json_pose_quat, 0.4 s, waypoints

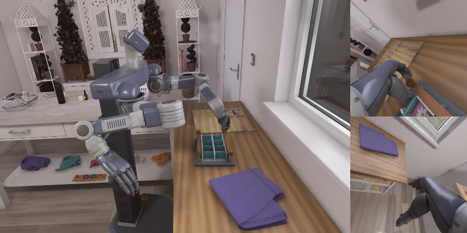R 140 -526 202, 0 0 -100, 96 -27 0, 96, tips 15 -12 123, 21 106 124, 4 106 125, -13 107 122, -28 104 102. L 512 160 93, 2 4 -100, -35 -94 -5, 32, tips 15 -23 124, 24 -70 125, 6 -70 125, -10 -40 66, -21 -39 59. Base. Camera 474 -1163 755, -18 90 -40, 98 18 -5
{"right": {"position": [0.140, -0.526, 0.202], "rotation": [0.000, -0.796, -0.605, -0.001], "gripper": 0.096, "thumb": [0.015, -0.012, 0.123], "index": [0.021, 0.106, 0.124], "middle": [0.004, 0.106, 0.125], "ring": [-0.013, 0.107, 0.122], "little": [-0.028, 0.104, 0.102]}, "left": {"position": [0.512, 0.160, 0.093], "rotation": [0.022, -0.984, 0.176, -0.005], "gripper": 0.032, "thumb": [0.015, -0.023, 0.124], "index": [0.024, -0.070, 0.125], "middle": [0.006, -0.070, 0.125], "ring": [-0.010, -0.040, 0.066], "little": [-0.021, -0.039, 0.059]}, "base": [0.000, 0.000, 0.000]}

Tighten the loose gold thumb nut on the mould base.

{"right": {"rotation": [0.001, -0.796, -0.606, -0.001]}, "left": {"position": [0.514, 0.160, 0.093], "rotation": [0.022, -0.984, 0.177, -0.004], "thumb": [0.015, -0.023, 0.125], "index": [0.024, -0.070, 0.126]}}
